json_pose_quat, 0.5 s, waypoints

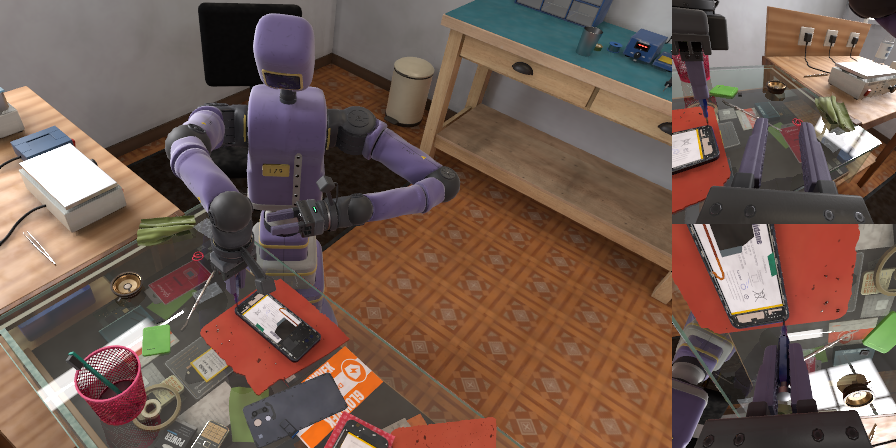R 477 -89 86, 0 -1 -100, 68 -73 1, 9. L 337 -22 103, 26 -97 0, -97 -26 0, 28. Camera 1036 -11 788, -71 11 -69, 7 99 9
{"right": {"position": [0.477, -0.089, 0.086], "rotation": [0.005, 0.930, 0.368, -0.001], "gripper": 0.009}, "left": {"position": [0.337, -0.022, 0.103], "rotation": [0.431, 0.561, -0.429, 0.561], "gripper": 0.028}}

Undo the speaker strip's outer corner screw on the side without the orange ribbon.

{"right": {"position": [0.476, -0.090, 0.083], "rotation": [0.006, 0.836, 0.549, -0.001], "gripper": 0.000}, "left": {"position": [0.338, -0.022, 0.103]}}
